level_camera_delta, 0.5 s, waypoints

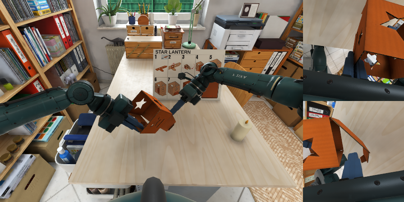R 88 396 390, -65 69 -32, 39 67 64, 0. L -43 369 289, 71 71 -2, 66 -65 38, 3. Base. Camera 550, 0 66 76, 100 0 0

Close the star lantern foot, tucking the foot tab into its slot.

R524521477567457519500 L525498513460471519497 B500500500
